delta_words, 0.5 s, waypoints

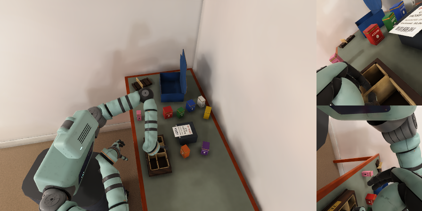R -179 969 535, 48 86 18, -35 0 94, 70, tips 13 -1 105, 18 81 106, 3 81 105. L -12 1150 687, 18 98 8, 16 6 -99, 0, tips 15 -30 90, 16 -44 92, 6 -38 53. Base. Camera 1956, 0 75 66, 100 0 0

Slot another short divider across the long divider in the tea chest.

R right 0 close 1t500500500i500500500m500500500 L down 3 tipaway 0 open 1t500503500i500498500m500500499 B500500500
